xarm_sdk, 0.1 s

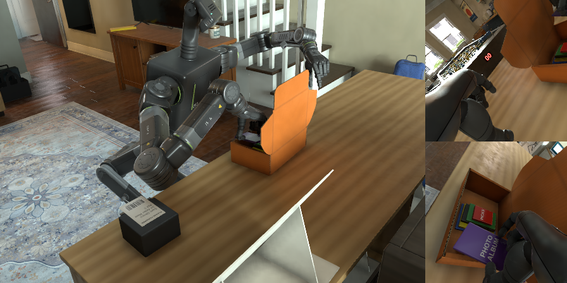R 393 -142 116, 0 0 -100, 50 87 1, 31, tips 16 15 110, 16 78 111, 6 45 63, -10 42 56, -22 42 51. L 489 263 172, 21 -26 -94, -59 74 -34, 49, tips 15 -3 125, 15 -90 125, 6 -44 74, -10 -40 66, -22 -39 59. Base. Camera 860 -1185 728, -45 76 -48, 88 48 -6
right.set_servo_cartesian([392.9, -141.9, 115.5, 179.7, 0.1, 150.1])
right.set_gripper_position(275)
right.move_thumb(16.1, 15.4, 110.4)
right.move_index(15.7, 78.3, 111.4)
right.move_middle(6.2, 44.7, 63.1)
right.move_ring(-9.8, 42.1, 56.5)
right.move_little(-21.8, 42.0, 51.4)
left.set_servo_cartesian([488.8, 262.6, 172.1, -160.3, 0.2, -141.4])
left.set_gripper_position(432)
left.move_thumb(15.3, -3.0, 124.6)
left.move_index(15.1, -89.8, 125.4)
left.move_middle(6.0, -43.8, 73.8)
left.move_ring(-9.8, -40.2, 66.5)
left.move_little(-21.6, -39.3, 59.3)
base.move(0.0, 0.0, 0.0)

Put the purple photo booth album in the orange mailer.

right.set_servo_cartesian([407.2, -78.5, 112.4, 179.4, 0.4, 161.3])
right.set_gripper_position(143)
right.move_thumb(16.4, 22.5, 109.2)
right.move_index(16.6, 71.1, 109.4)
right.move_middle(6.2, 44.9, 63.8)
right.move_ring(-9.9, 42.1, 56.4)
right.move_little(-21.5, 42.0, 51.3)
left.set_servo_cartesian([488.5, 262.8, 171.7, -160.3, 0.1, -141.4])
left.set_gripper_position(431)
left.move_thumb(15.2, -3.1, 124.6)
left.move_index(15.1, -90.0, 125.3)
left.move_middle(6.0, -43.8, 74.1)
left.move_ring(-9.8, -40.2, 66.6)
left.move_little(-21.2, -38.9, 59.9)
base.move(-0.1, 0.1, 0.0)
